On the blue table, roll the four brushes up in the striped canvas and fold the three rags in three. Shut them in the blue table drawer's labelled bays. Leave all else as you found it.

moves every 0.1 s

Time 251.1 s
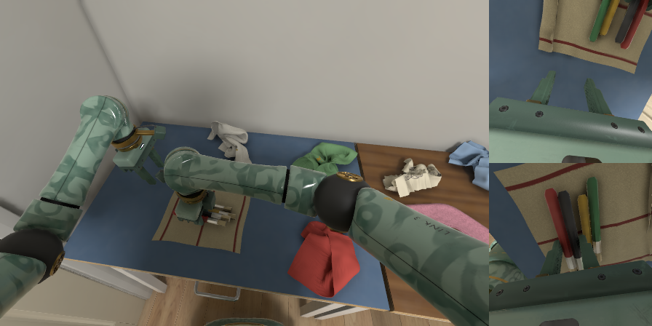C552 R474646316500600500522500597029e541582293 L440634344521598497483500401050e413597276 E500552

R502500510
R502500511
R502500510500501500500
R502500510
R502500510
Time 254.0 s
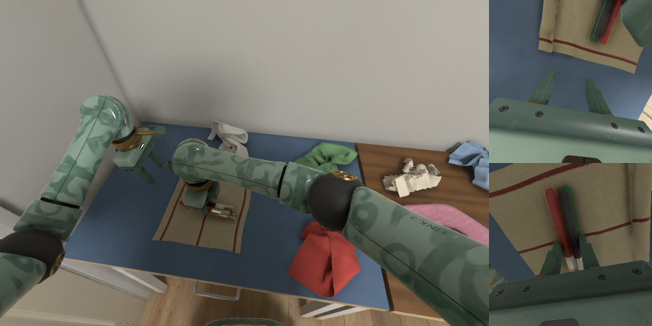C552 R476650325500600500523500597029e539581293 L440634344521598497483500401050e413597276 E500552

R501500500
hold
hold
hold
R500500500
R500501500
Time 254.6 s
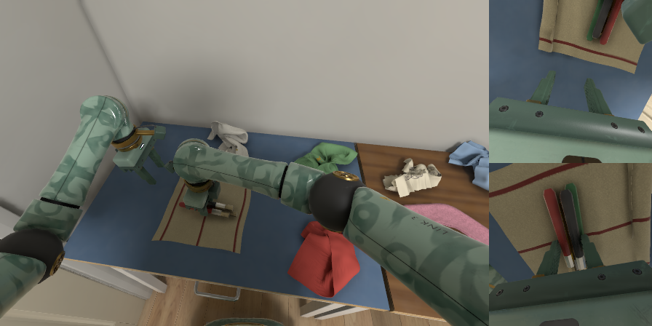C552 R476650325499600500523500597036e539581293 L440634344521598497483500401050e413597276 E500552

R500503499500499499500
R500504499
R500506500500499500500
R500507500499499500500
R500504500500499500500
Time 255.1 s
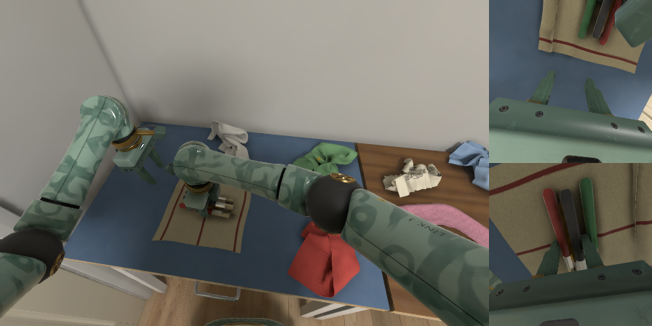C552 R476652325500600500522500598036e538582292 L440634343521598497483500401050e413597276 E500552

R500502499500499500500
hold
hold
hold
R500499500500500500520
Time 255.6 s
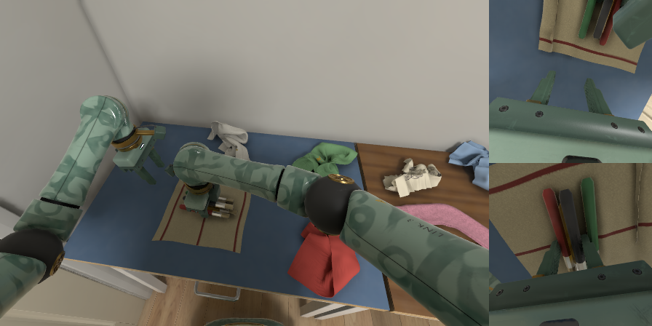C552 R476653325500600499521500598036e537582292 L440634344521598497483500401050e413597276 E500552

R500499501
R500500502
R500500503501499500500
R501499503
R501499502
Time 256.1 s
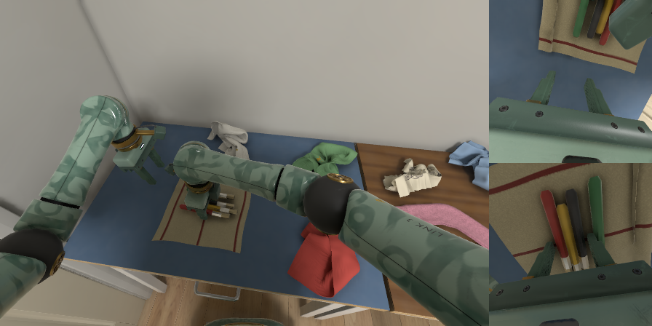C552 R476653326500600500520500598056e537581292 L440634344521598497483500401050e413597276 E500552

R500500502
R500500502500499500500
R500499502
hold
R500500501
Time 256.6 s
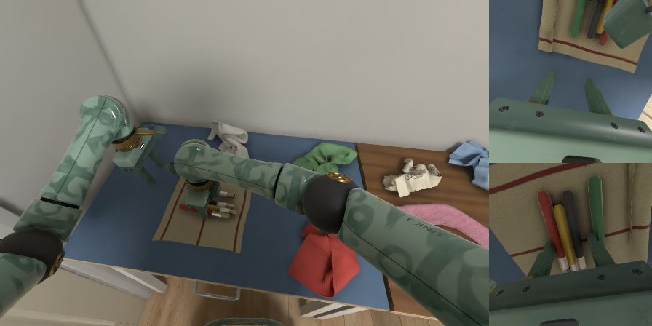C552 R476653327500600500519500598056e536581292 L440634344521598497483500401050e413597276 E500552

R500500500
hold
hold
R500500499500500500497
hold
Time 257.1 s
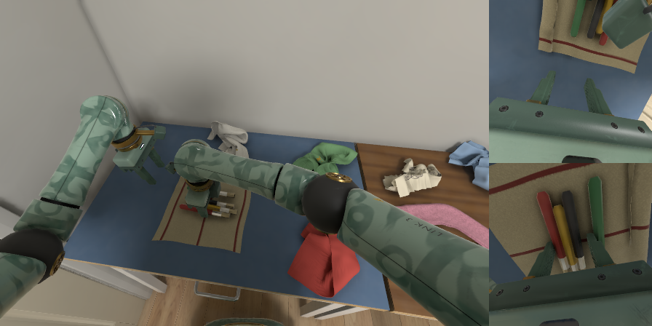C552 R476653327500600500519500598053e536581292 L440634344521598497483500401050e413597276 E500552

R500499498500500500497
R500499497
R501500497500500500497
R501500498
hold
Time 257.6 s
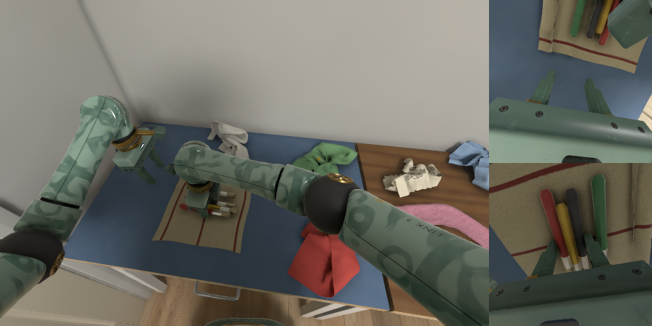C552 R476653326500600500519500598047e537581292 L440634344521598497483500401050e413597276 E500552

R500499499500500501500
hold
R500500499
hold
hold
hold
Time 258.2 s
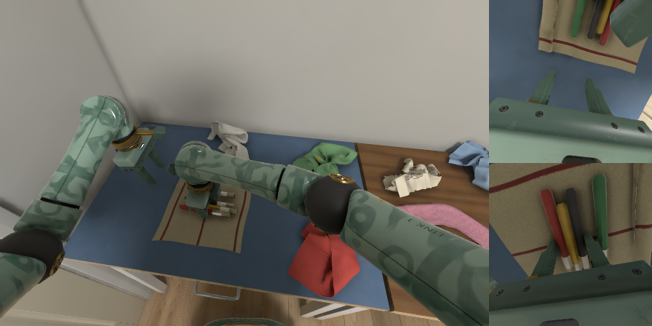C552 R476653326500600500519500598047e538582292 L440634344521598497483500401050e413597276 E500552

R500499500500500500504
hold
R500498499
R500495499
R500492500
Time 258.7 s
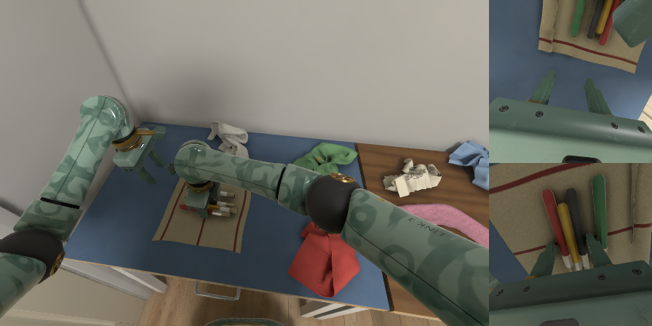C552 R476652326500600500519500598051e538582292 L440634344521598497483500401050e413597276 E500552

R500489500500500499500
R500488499
R500490499
R500494500
R501497500
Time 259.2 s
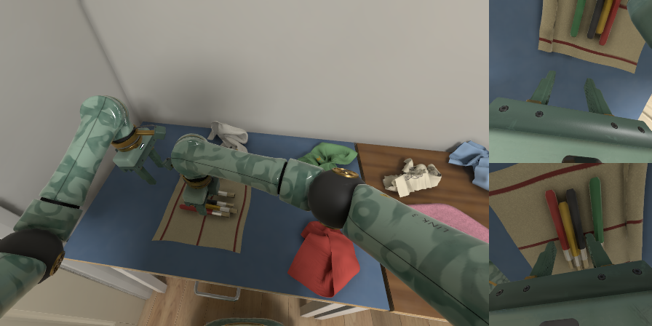C552 R476647326500600500519500598051e538580294 L440634344521598497483500401050e413597276 E500552

hold
hold
hold
R500500502500500500496
R500500506
R501499510500500500496
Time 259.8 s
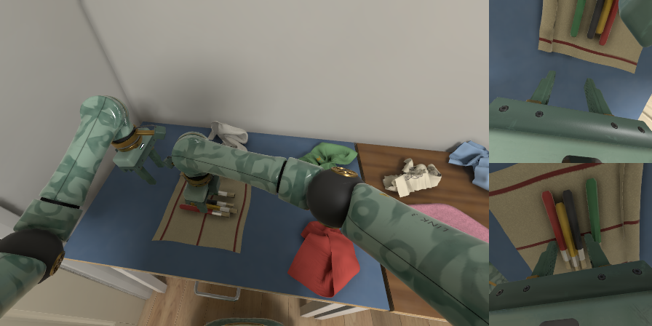C552 R476647328500600500519500598043e538579294 L440634344521598497483500401050e413597276 E500552

R501499512
R501499513500500500496
R501499514
R501499514501500501496
R501500513
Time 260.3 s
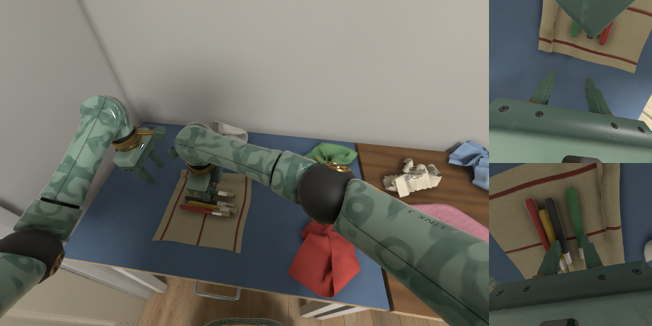C552 R477647335500600500519500598035e534576294 L440634344521598497483500401050e413597276 E500552

R500502511500500500496
R500505508
R501509504501500500496
R501511501
R500510500500500500497
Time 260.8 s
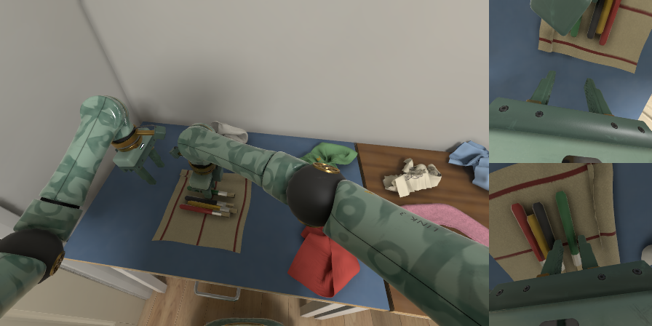C552 R477651338500600500519500598027e529575293 L440634344521598497483500401050e413597276 E500552

R500507500
R500504500
hold
hold
hold
R500499500501500500496
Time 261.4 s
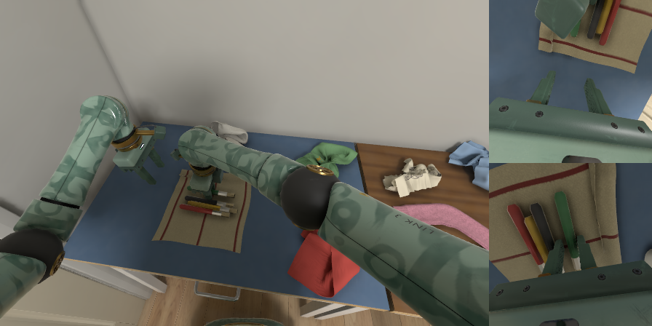C552 R477653338500600500519500598024e527575291 L440634344521598497483500401050e413597276 E500552

hold
R500499499500500500500
R500499499500500500496
hold
R500500500500500500496
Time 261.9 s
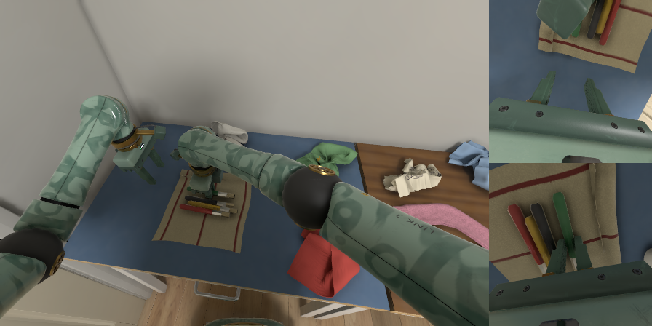C552 R477653338500600501519499598016e527575292 L440634344521598497483500401050e413597276 E500552

hold
hold
R500500499500500500496
hold
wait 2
R500496499
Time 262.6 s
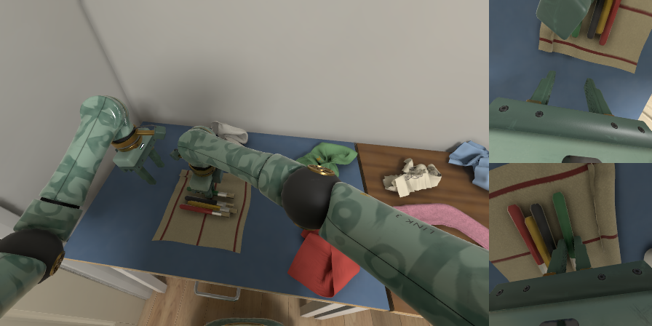C552 R477653338500600501519499598014e527575291 L440634344521598497483500401050e413597276 E500552

R500492499
R501487499
R501485498499500501500
R500488494
R499492489
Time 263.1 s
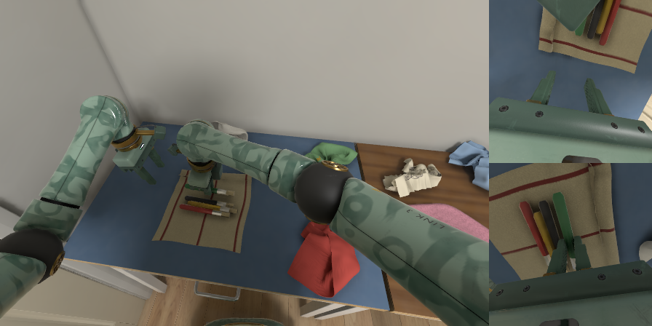C552 R477647336499600500519500598014e532575294 L440634344521598497483500401050e413597276 E500552

R499496485
R499499483
R499500482
R499500481e509504501
R499502483e507504500
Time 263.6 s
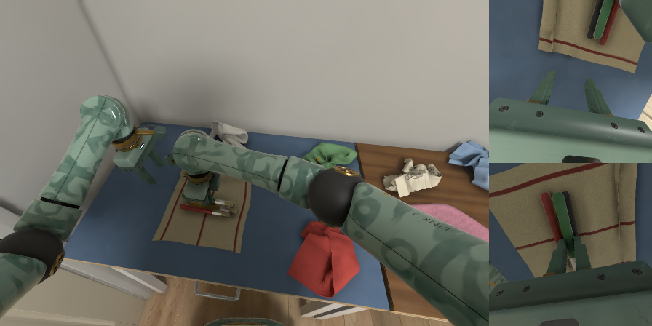C552 R476646328499600500519500598014e538579294 L440634344521598497483500401050e413597276 E500552

R499503485e504505499
R500505491
R500506497
hold
hold
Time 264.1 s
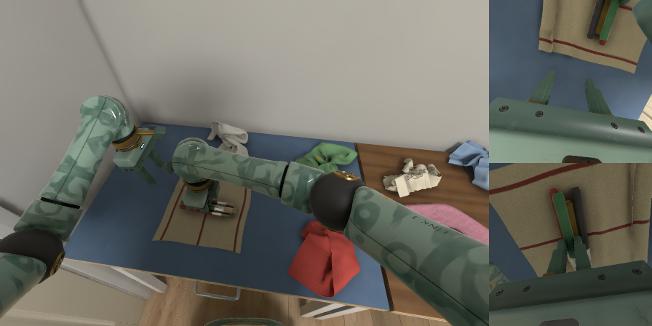C552 R475649324499600500519500598014e539581293 L440635344521598497483500401050e413597276 E500552

hold
R500501500
hold
R500501499
R500502499
hold
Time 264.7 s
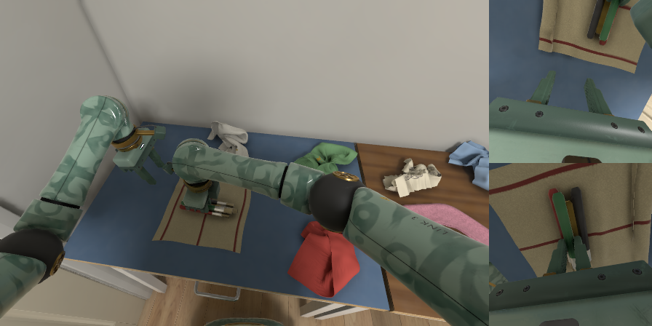C552 R475649324499600500519500598014e539581293 L440635344521598497483500401050e413597276 E500552

R500499500
hold
hold
hold
hold
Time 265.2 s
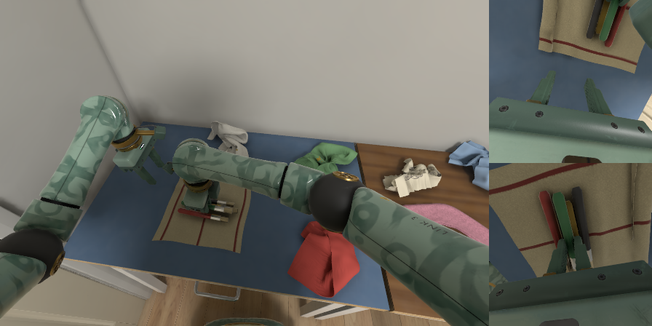C552 R475649325499600500519500598014e539581293 L440635344521598497483500401050e413597276 E500552

hold
R500500499500500500510
R500500499500500500507
hold
hold
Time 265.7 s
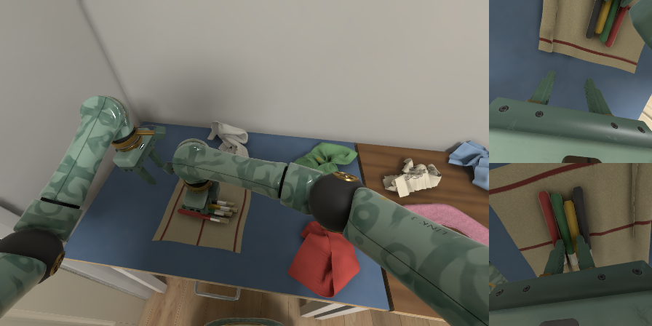C552 R475649324499600500519500598021e539581293 L440635344521598497483500401050e413597276 E500552

hold
hold
R500497500
R500495500
R501492500500500499500
R501491499
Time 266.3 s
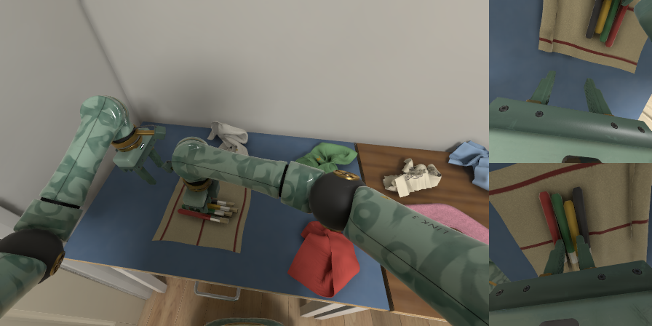C552 R475648325500600500519500598021e539581294 L440635344521598497483500401050e413597276 E500552

R500490499
R500490500
R500491500
R501494499
R500497499
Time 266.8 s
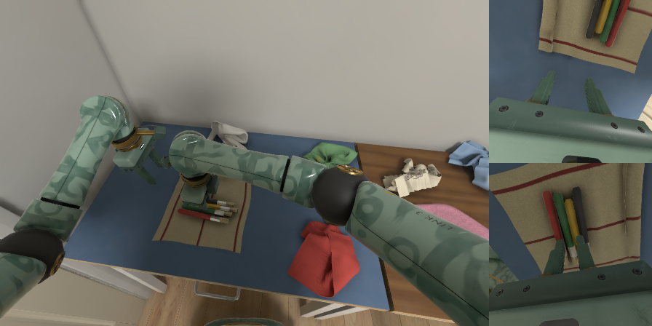C552 R476643324500600500519500598021e540579295 L440635344521598497483500401050e413597276 E500552

hold
R500499500
hold
R501499499500500500509 L500500499500500500496
R504499494 L501500494500500501500
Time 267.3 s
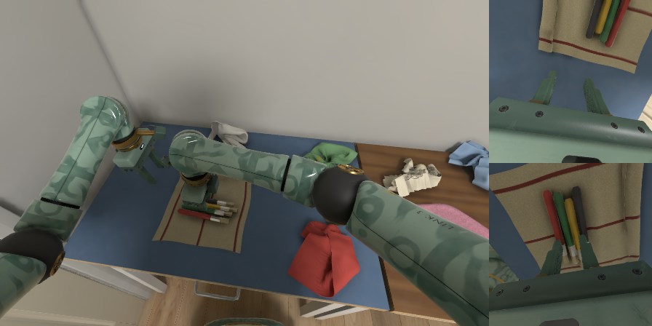C552 R476643324500600500519500598029e540579295 L440635343521598497483500401047e413597276 E500552

R510499489 L502501488500500502496
R516498483 L504503481500500503500
R520497478500499500500 L505504476501500504496
R521497476 L505505473501500504500
R519498477 L506506472500500504496e494508481
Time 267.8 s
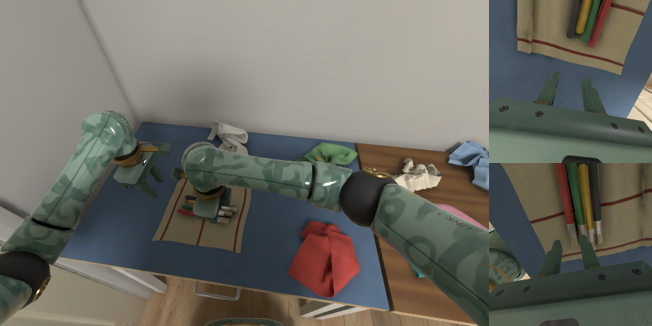C552 R485641314500600501518500598030e553583296 L442637332515599498483501401035e409601268 E500552

R513500479 L507506473500500505500e496508482
R508502481 L509507472500500506495e497507483
R505503483 L511507471500500505500e497507483
R504504483500499499500 L511507471500500505500
R504504483 L510508471501500505500
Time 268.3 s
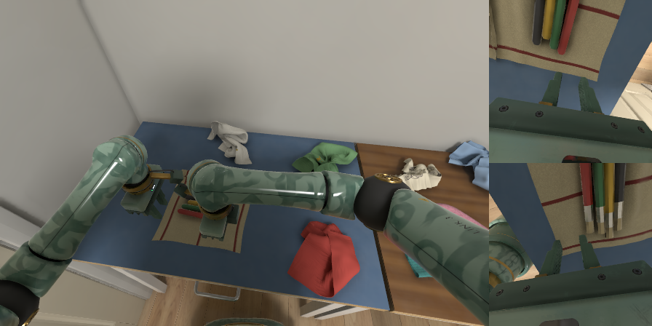C552 R488643304500600500517499598030e559585295 L447640316505600499483500401030e407604259 E500552

R504505483 L510509471501501505500
R502510484 L510513473500501504500
R501514487 L508516477e506509480
R500515491 L506516482
R499513494 L503513487
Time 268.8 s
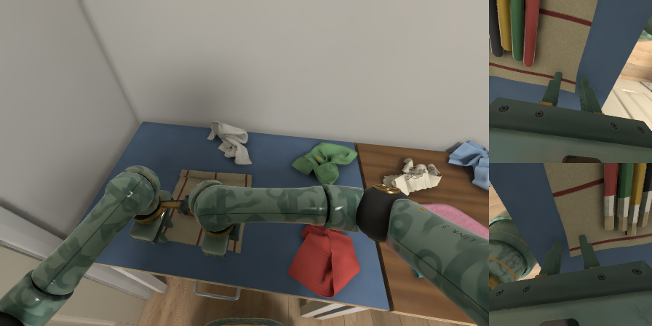C552 R489649298501600500517500598030e560589292 L452648304501600500483500402030e408608249 E500552

R499507497 L502507494500500501500
L501502498
hold
hold
R500502500 L499503500
R500505501 L499506500
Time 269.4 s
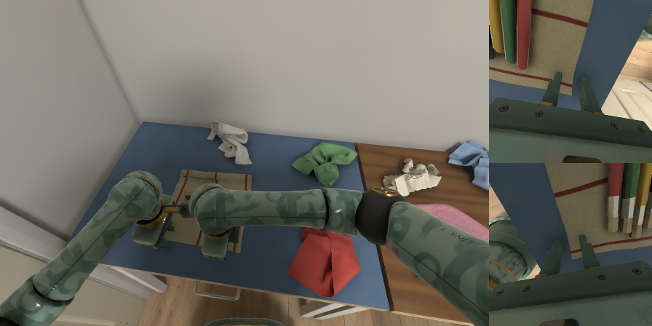C552 R489650297501600500517500599030e560590291 L452650303500600500483500402030e409609247 E500552

R500506502500500501500 L500507500
R500506502 L500506500500499499500
hold
L500501500500500500500
hold
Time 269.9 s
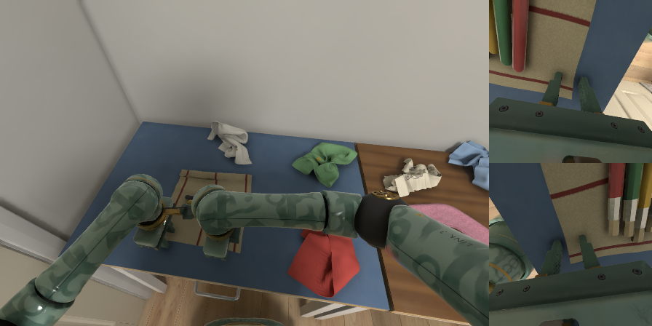C552 R489653298500600500517500599030e560591290 L452652304500600500483500401030e409609246 E500552

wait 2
R500501499 L500500499
R500502499 L500501499
R500502500 L500502500
R500502500 L500502500
hold
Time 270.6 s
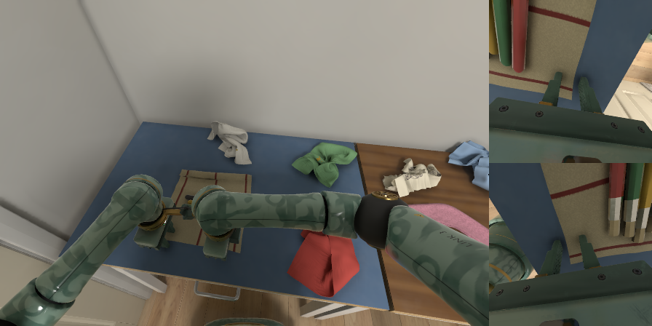C552 R489653298500600501517500599030e560591290 L452653304500600500483500401030e409609246 E500552

hold
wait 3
R500502500499500500497 L500502500499500500497
hold
R500502499500500500497 L500502499500500500497
hold
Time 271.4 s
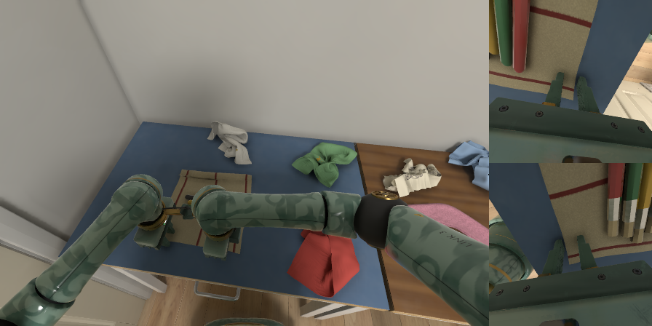C552 R489653298500600501517499599024e560591290 L452653304500600501483501401024e409609246 E500552

R500502499499500500497 L500502499499500500497
hold
R500502499499500500497 L500502499499500500497
hold
R500502499500500500497 L499502499500500500497
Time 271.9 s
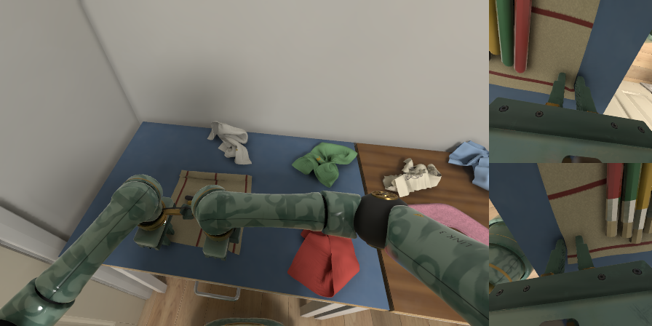C552 R489653298500600500517500599019e560591290 L452653304501600500483500401019e409609246 E500552

hold
R500501499499500500497 L499502499499500500497
R500502499
R500502499500500500497 L500502499499500501497
hold
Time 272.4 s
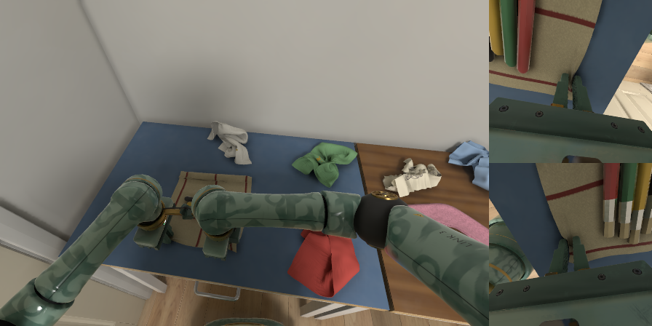C552 R489653298500600500517500599010e560591290 L452653304500600500483500401009e409609246 E500552

R500502499500501500497 L500502499500500500497
hold
R501502499499500500497 L500502499499500500497
hold
hold
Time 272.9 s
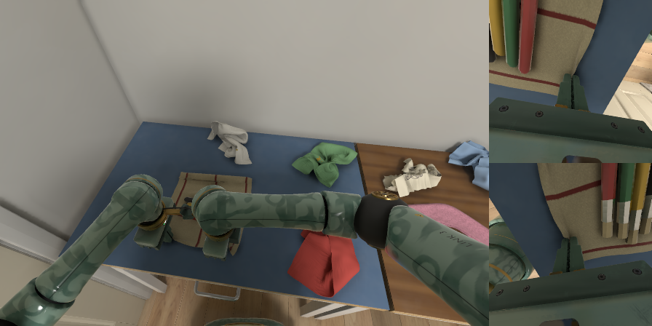C552 R489653298500600500518500598002e560591290 L452653304500600500483500401002e409609246 E500552

hold
hold
R501502500500500500507 L500502499500500500507
hold
hold
R501503500
hold
R501502500
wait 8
R501503500
hold
R501502500
hold
hold
hold
hold
hold
hold
R501502500500500500505 L500502499499500500505
hold
hold
hold
hold
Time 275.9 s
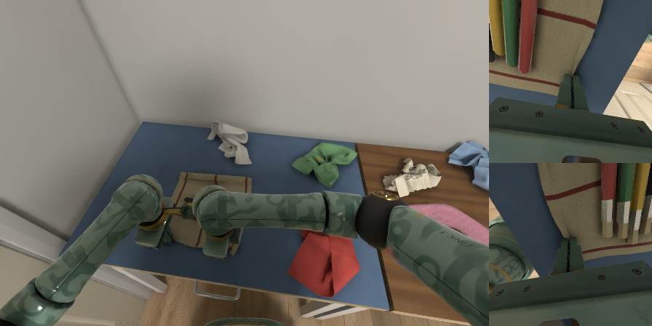C552 R489653298499600500518500598002e560591290 L452653304501600500483500401002e409609246 E500552

R501500500500500499500 L500499499
R501498500 L500497500
R500494500 L500493501
R500490500 L500490501500501501500
R500489501 L501489500
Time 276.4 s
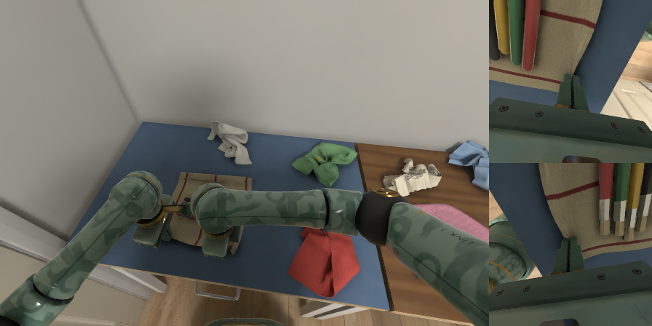C552 R489650298500600500518500598002e560590291 L452649304500600500483500402002e408609247 E500552

R501490501499500499500 L501490501
R500492500 L500492501
R500494500 L500494500
L500496500
L500498500
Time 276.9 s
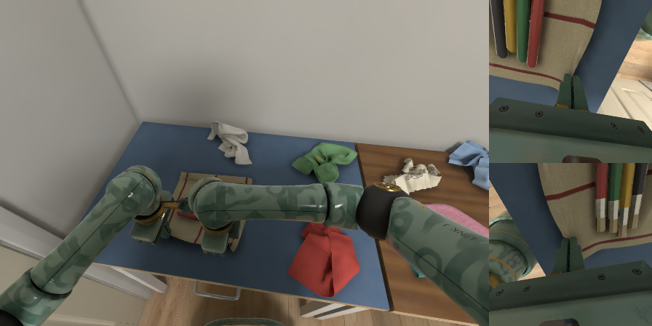C552 R489647299500600500518500598002e560588292 L452646304500600500482500402002e407608249 E500552

hold
hold
R500497501 L501498501
R500495503 L502495504
R501493505499500500500 L502491507499500500500
R501492507498499501500 L502490509498500500500e492489520
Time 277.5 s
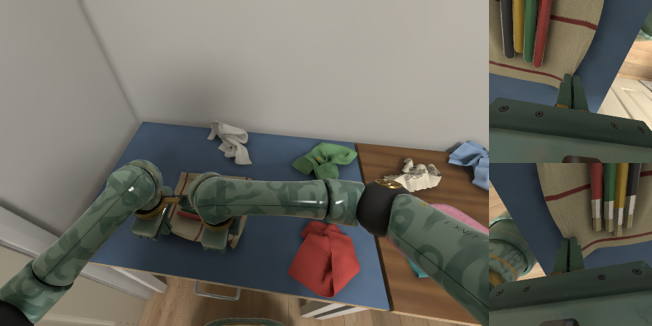C552 R489646300500600499518501598002e560587293 L452644306500600499483499402002e407607252 E500552

R501492509498499501500 L502489510498500500500e488484525
R501492509498500501500 L502490510498500500500e490484524
R502493509498500500500 L503491511497500500500e496488521
R503493510497500500500 L503492512497500500500e500491519
R502493511497500501500 L503493512497500500500e500490519
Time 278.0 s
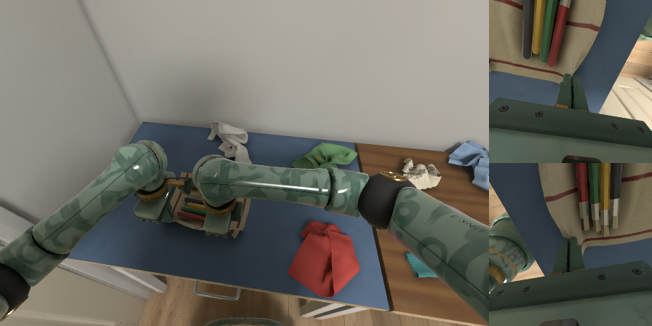C552 R490641306499600494517506598002e561584295 L454639312499600494482494402002e404600265 E500552

R502494512497500501500 L502494512497500500500e498487520
R502496511497500500500 L502496512497499500500
R502497511497500500500 L502497512497499500500
R502499511496500501500 L503499513497500500500
R502501512496500501500 L503502513496500501500
